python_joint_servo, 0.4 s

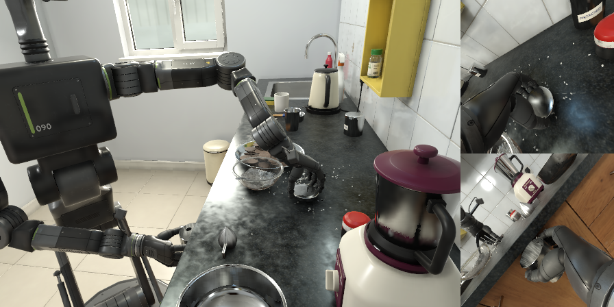R joints 11 1 -57 75 -137 -8 -126, 364 221 854, 3 100 -9, 100 -3 0, 68, tips 14 6 124, 21 88 126, 4 89 126, -12 90 122, -28 89 109. L joints 93 64 -117 85 -127 72 -74, 487 536 933, 0 2 -100, -32 -95 -2, 72, tips 15 -2 124, 22 -89 125, 4 -89 125, -13 -82 121, -28 -84 109. Torso joints 369. Camera 980 -40 1410, -76 50 -42, 57 82 -6
right.servo_j([0.186, 0.019, -1.000, 1.306, -2.393, -0.133, -2.198])
right.gripper.move(0.068)
right.move_thumb(0.014, 0.006, 0.124)
right.move_index(0.021, 0.088, 0.126)
right.move_middle(0.004, 0.089, 0.126)
right.move_ring(-0.012, 0.090, 0.122)
right.move_little(-0.028, 0.089, 0.109)
left.servo_j([1.621, 1.121, -2.033, 1.483, -2.215, 1.256, -1.294])
left.gripper.move(0.072)
left.move_thumb(0.015, -0.002, 0.124)
left.move_index(0.022, -0.089, 0.125)
left.move_middle(0.004, -0.089, 0.125)
left.move_ring(-0.013, -0.082, 0.121)
left.move_little(-0.028, -0.084, 0.109)
torso.move(0.369)

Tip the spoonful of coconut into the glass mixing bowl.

right.servo_j([0.186, 0.020, -1.000, 1.308, -2.392, -0.133, -2.198])
right.gripper.move(0.054)
right.move_thumb(0.016, 0.028, 0.122)
right.move_index(0.021, 0.077, 0.126)
right.move_middle(0.004, 0.083, 0.125)
right.move_ring(-0.012, 0.086, 0.122)
right.move_little(-0.028, 0.090, 0.109)
left.servo_j([1.623, 1.270, -2.024, 1.461, -2.216, 1.280, -1.290])
left.gripper.move(0.057)
left.move_thumb(0.016, -0.034, 0.122)
left.move_index(0.021, -0.071, 0.124)
left.move_middle(0.004, -0.080, 0.125)
left.move_ring(-0.013, -0.079, 0.121)
